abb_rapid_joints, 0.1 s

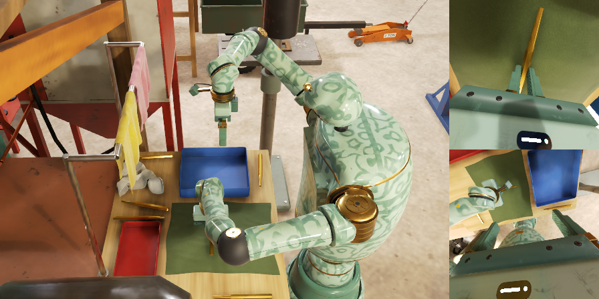R joints 136 27 -95 99 -95 119 -147, 401 -92 370, 0 0 -100, 0 -100 0, 110. L joints 94 18 -106 97 110 -87 17, 440 40 28, -1 -1 -100, -100 -1 1, 14. Torso joints 330. Base. Camera 403 972 1235, -1 -75 -66, -100 1 0
T_ROB_R: MoveAbsJ [135.7,26.8,-95.2,99.3,-94.5,119.2,-147.4], vmax, fine, tool0;
T_ROB_R: g_MoveTo 110.0;
T_ROB_L: MoveAbsJ [93.5,17.6,-106.0,97.3,110.1,-87.0,16.7], vmax, fine, tool0;
T_ROB_L: g_MoveTo 14.2;
Set_torso [329.7];
Set_base [0.0,0.0,0.0];

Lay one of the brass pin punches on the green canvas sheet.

T_ROB_L: MoveAbsJ [92.6,17.2,-106.3,96.9,108.9,-86.4,16.8], vmax, fine, tool0;
T_ROB_L: g_MoveTo 7.6;
Set_base [0.1,0.0,0.0];
